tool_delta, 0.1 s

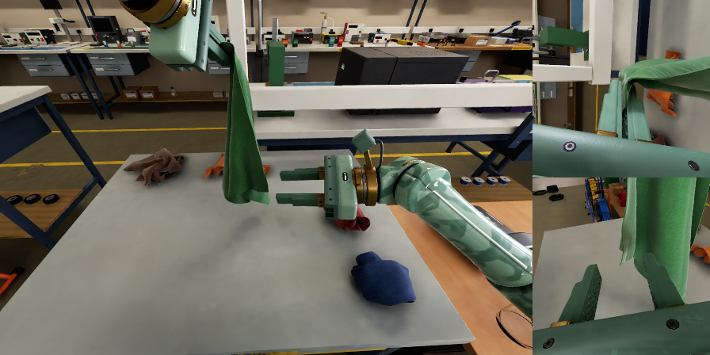R 35 262 284, -95 22 21, 18 -17 97, 45. L -68 62 381, 31 57 76, -14 82 -55, 2. Base. Head -3 40. Camera 1272, 0 64 76, 100 0 0

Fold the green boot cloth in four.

R500500503 L500500500500500500498 B500500500
